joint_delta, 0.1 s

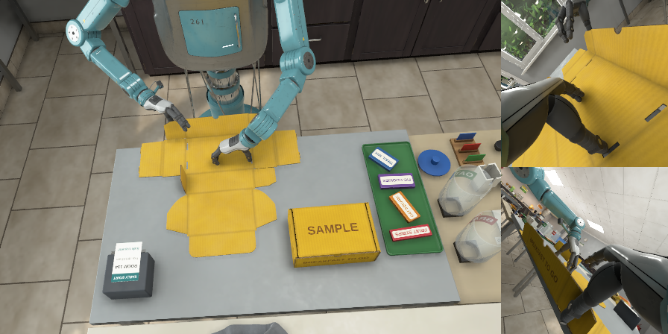R joints -2 52 -35 119 40 2 -6, 393 -136 849, 48 47 -74, 53 52 68, 96, tips 15 -12 123, 21 106 124, 4 107 125. L joints 49 11 -42 66 67 -74 -64, 512 41 797, 3 -2 -100, 3 100 -2, 96, tips 16 10 123, 21 -106 124, 7 -100 126. Torso joints 305. Base. Camera 1277 121 1950, -54 -2 -84, 5 100 -5

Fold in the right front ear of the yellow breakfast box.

R620556382451508578554500t500500500i500500500m500500500 L504491480472476496506499t500501500i500499500m500504503 T499 B500500500
